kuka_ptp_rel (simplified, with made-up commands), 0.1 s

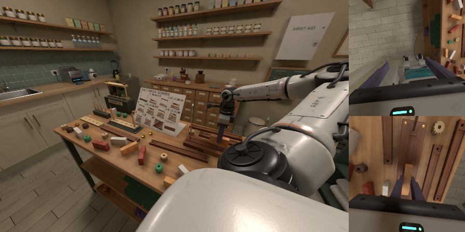R joints 56 132 -82 102 -71 68 -32, 118 -651 97, 0 0 -100, 0 -100 0, 25. L joints 162 10 -126 67 -21 108 -135, 363 84 492, 0 0 -100, 0 -100 0, 128. Torso joints 388. Base. Head -63 29. Camera 111 -81 524, 40 -78 -48, -89 -45 0

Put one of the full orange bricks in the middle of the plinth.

R: PTP_REL {A1 0.63, A2 -0.65, A3 -1.33, A4 -0.13, A5 -0.74, A6 -0.85, A7 0.26}
R: GRIP(0.1)
